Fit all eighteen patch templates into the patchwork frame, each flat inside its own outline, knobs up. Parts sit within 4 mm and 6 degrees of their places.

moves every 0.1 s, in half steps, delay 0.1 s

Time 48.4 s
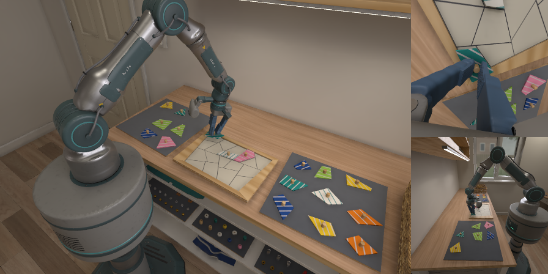C537 R506674479483598494406482470012e469536445

R498522497
R497518500
R496512501
R494506502
hold
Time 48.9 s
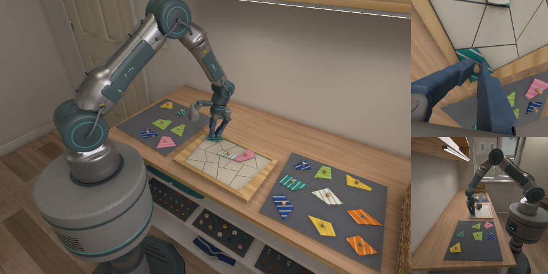C537 R506679479483598494406482470012e471539447

hold
R497498500
hold
R497498500500500500505
hold
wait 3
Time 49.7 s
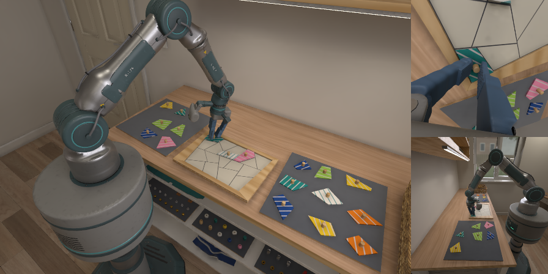C537 R505679479483598494406482470017e471539447

R496490498
R493478498
R490460503502502499500
R485446514502508499505
R467448543500524500500
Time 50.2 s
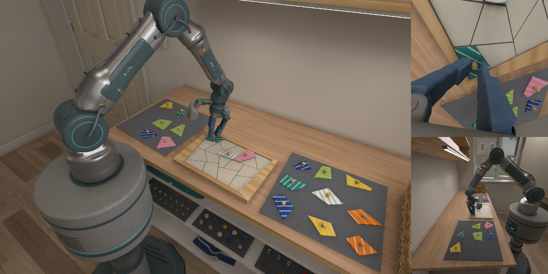C537 R505676479483598495406482470017e469536446

R448462570500540500500
R432480592500552500500
R425490603500558500500
R423496607500562500500
R423498607501562502500
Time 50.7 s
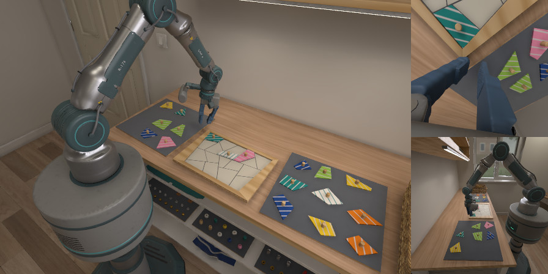C537 R490668500484599501402484510022e456532454

R423498607503562500500
R423498607503562500500
R423496610503562500500
R423496607503562500500
R425498609503560500500
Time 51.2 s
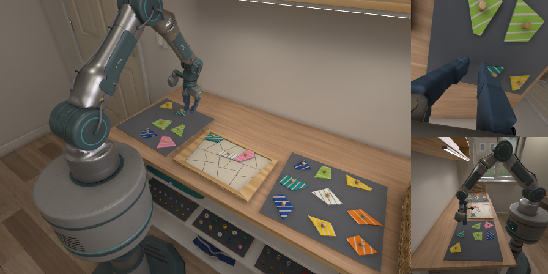C537 R471668528487599509422484561022e444535465

R425498606503560500500
R429498601503562500500
R437500592502562499500
R449506575502560499500
R461514558503556500500
